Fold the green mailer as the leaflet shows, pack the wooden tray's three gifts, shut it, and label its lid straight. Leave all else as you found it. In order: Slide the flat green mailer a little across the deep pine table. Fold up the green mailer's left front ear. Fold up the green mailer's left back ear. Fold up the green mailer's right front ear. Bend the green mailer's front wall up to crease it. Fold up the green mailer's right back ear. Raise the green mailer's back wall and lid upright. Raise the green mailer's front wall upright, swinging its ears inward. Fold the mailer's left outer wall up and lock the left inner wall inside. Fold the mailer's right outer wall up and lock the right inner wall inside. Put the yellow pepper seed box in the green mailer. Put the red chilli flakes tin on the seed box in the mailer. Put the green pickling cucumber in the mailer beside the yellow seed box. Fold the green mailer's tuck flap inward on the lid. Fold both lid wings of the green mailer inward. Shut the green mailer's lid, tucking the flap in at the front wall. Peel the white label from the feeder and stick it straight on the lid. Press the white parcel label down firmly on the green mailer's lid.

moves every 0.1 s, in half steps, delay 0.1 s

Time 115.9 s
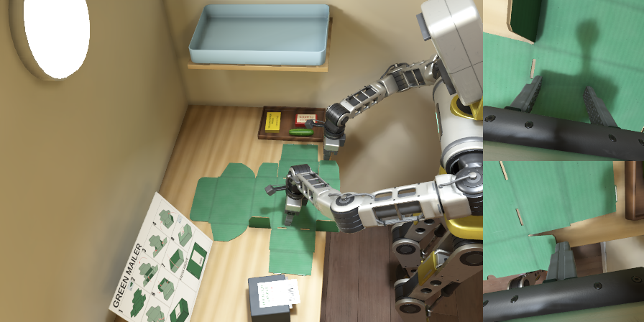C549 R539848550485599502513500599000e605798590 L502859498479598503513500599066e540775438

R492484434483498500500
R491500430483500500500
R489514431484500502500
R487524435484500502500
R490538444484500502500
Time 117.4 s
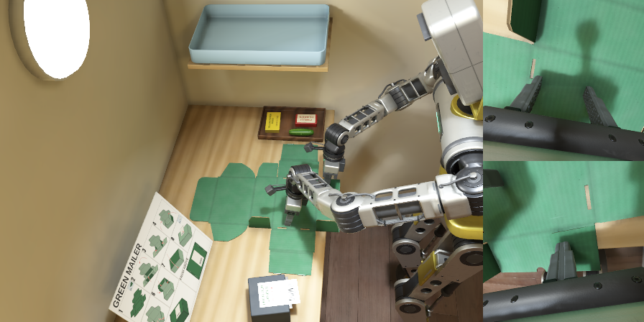C549 R537856522485597479512523597000e602807577 L502859498479598503513500599066e540775438

R562482479519498480500
R565514483518498481500
R553540491514498486500
R527548496
R504538501
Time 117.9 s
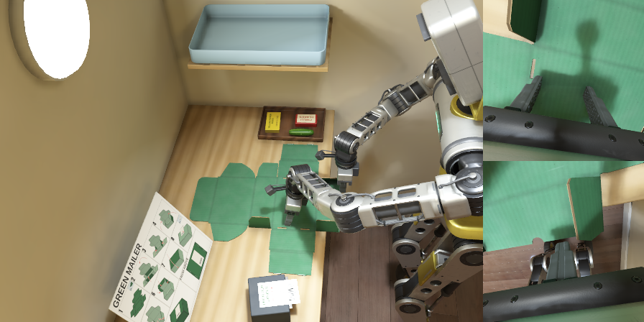C549 R552858518498600493513507599000e602810573 L502859498479598503513500599066e540775438

R497522501
hold
hold
hold
R484502502
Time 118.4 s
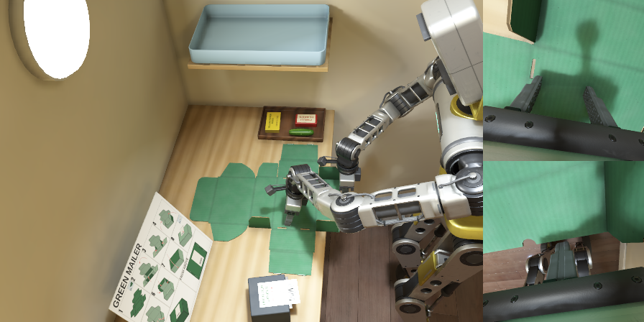C549 R552862518499600493512507599000e603810573 L502859498479598503513500599066e540775438

R475500503e481492499
R480498503
R486492503501500503500
R487482501501500507500
R485470500500502511500
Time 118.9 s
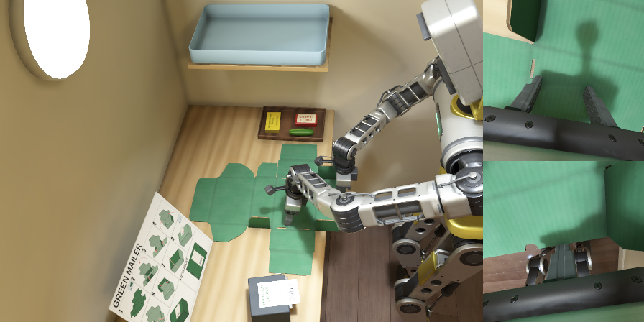C549 R550861518499600494512506599000e600809573 L502859499479598503513500599066e540775438

R478460500498502516500
R471452502496502520500
R457452505494502521500
R446456506492502525500
R435464506491502527500
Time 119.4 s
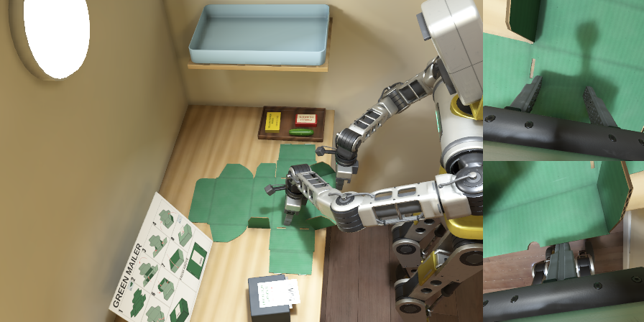C549 R544850519485598491513511599000e600807577 L501859499478598503512500599066e540775438

R432474508492504525500
R439488508494504519500
R451496509496502516500
R470500505496502509500
R483500504
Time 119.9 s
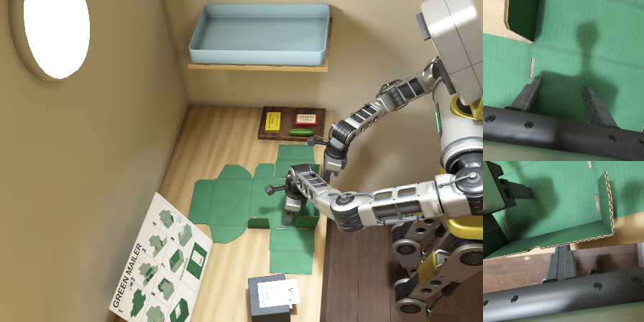C549 R531845520468594486512519598000e599806578 L501859499478598503512500599066e540775438

hold
hold
hold
R529508509509500495500
R560512522518498488500
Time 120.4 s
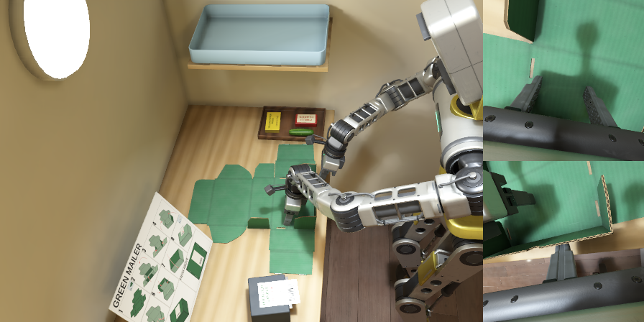C549 R531845520468594486512519597000e600806578 L501859499478598503512500599066e540775438

R573514549519498486500
R567512574514500486500
R545510591509500488500
R514506594507500492500
R466506585507500499500
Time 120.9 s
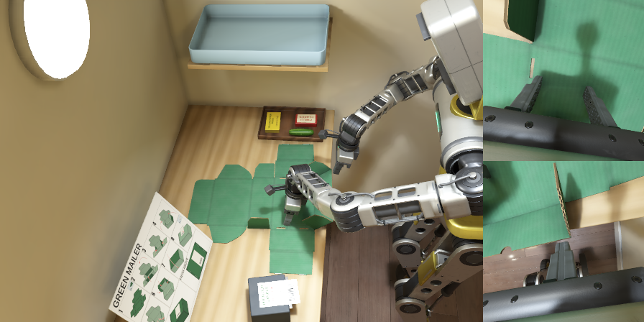C549 R546848538478597498513504599000e610800590 L501859499478598503512500599066e540775438

R424508573507500505500e479478515
R399506563505500509500
R392506556504500510500
R387508545504500512500
R383510535502500512500
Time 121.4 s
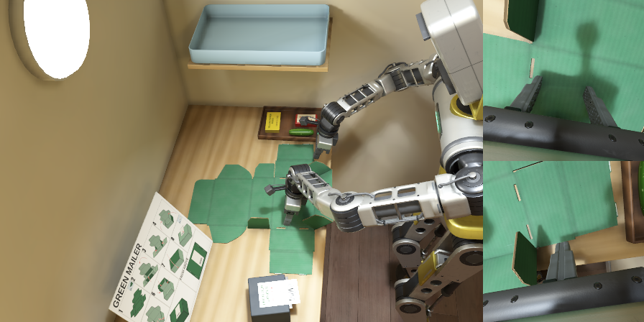C549 R524849555472596503513500599000e600796589 L501859499479598503512500599066e540775438

R379512527503500510500
R380514525503500510500
R385522523503500510500
R398532519501500509500
R428538508
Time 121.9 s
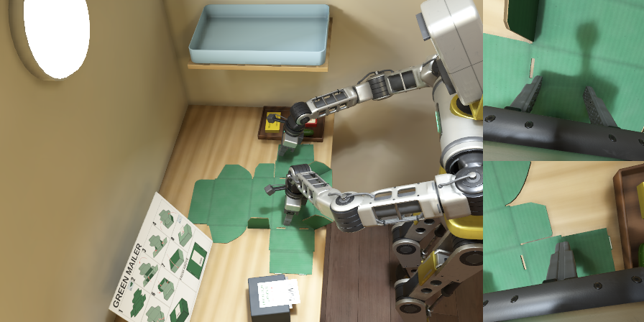C549 R493853563464593505513500599000e581795576 L501859499479598503512500599066e540775438

R461536502
R484524498
hold
hold
hold
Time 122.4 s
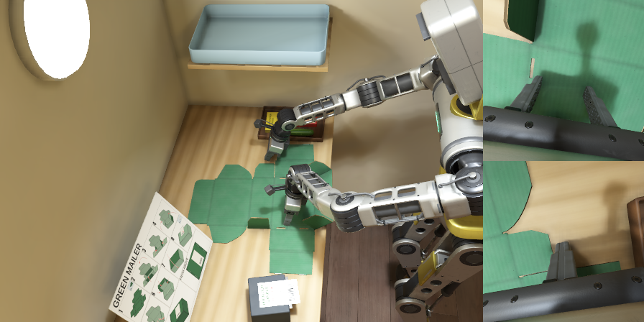C549 R486859563462593505512500599000e577794570 L501859499479598503512500599066e540775438

hold
hold
hold
R498504499
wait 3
R486504488500498500500
R474504479500494500500
R476500480
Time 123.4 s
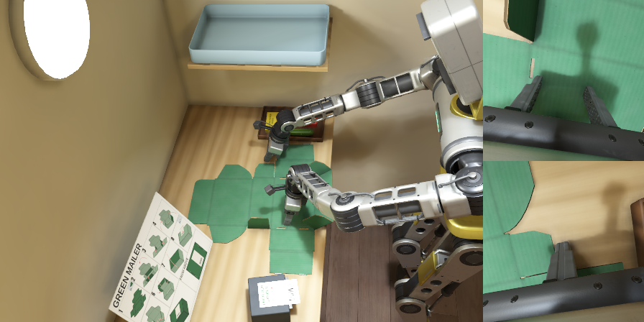C549 R484859561462593504511500599000e574793568 L501859499478598503512500599066e540775438

R488498491
R494490493
R495482491
R494474489
R493468484
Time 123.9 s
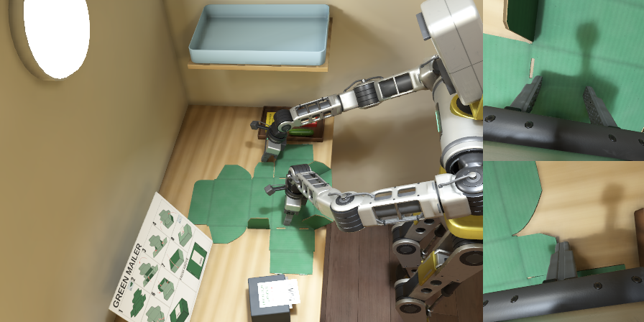C549 R483856560463593505510499599000e574792568 L501859499478598503512500599066e540775438

R493462475
R492460467496500500500
R491462453491500501500
R489470442486498503500e493496497
R488484433484498502500
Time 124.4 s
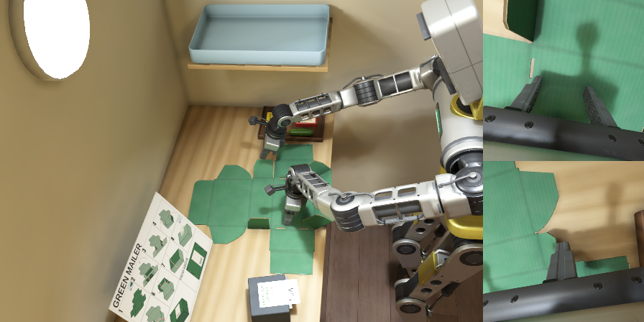C549 R482845552462593500510504599000e572791569 L501859499478598503512500599066e540775438

R489500431484500502500
R487516430482500502500
R491524436484500502500
R492538445484500502500
R493550454485500500500
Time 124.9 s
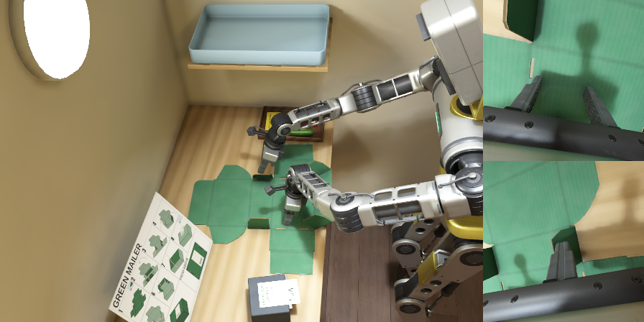C549 R480849534461591487510519598000e571793561 L501859499478598503512500599066e540775438

R496554468487500501500
R497552481491500501500
R499534493496500500500
R499514497
hold
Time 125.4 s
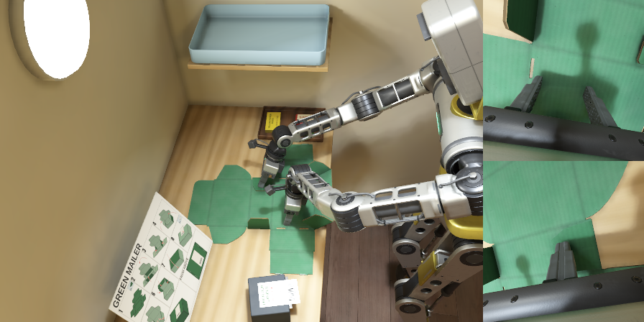C549 R480857530460589480509526596000e571795556 L501859499478598503512500599066e540775438

hold
R504484500499508493510
R513454501497520486525
R512434509492540482500
R510436517487558478527
R507448525484570476500
